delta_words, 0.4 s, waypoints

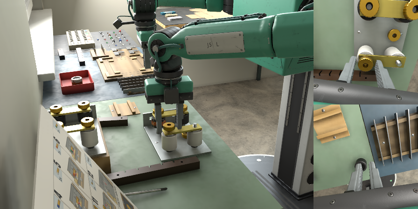R -45 382 1162, 1 100 -1, -18 1 98, 15. L 19 421 788, 0 100 0, 99 0 15, 40. Base. Camera 504, -1 42 91, 100 3 0

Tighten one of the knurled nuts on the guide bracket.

R up 1 L left 1 up 1 ccw 55 B500500500
